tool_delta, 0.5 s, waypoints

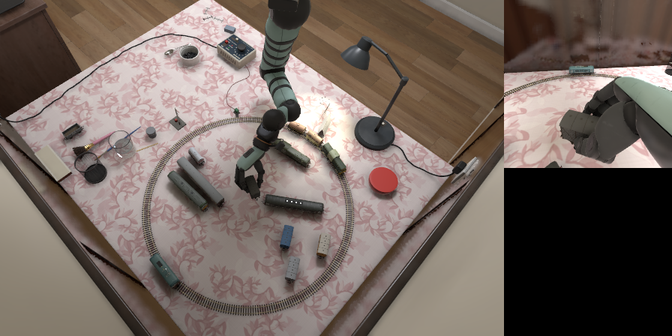R 12 1088 509, 15 80 -58, -92 -10 -37, 27, tips 15 25 124, 22 68 125, 5 67 125, -12 65 122, -31 63 109. Base. Camera 1191, 1 88 47, 100 -1 0

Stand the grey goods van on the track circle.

R495686511500500500486t501515496i499493498m500497499r500497499l500500500 B500500500
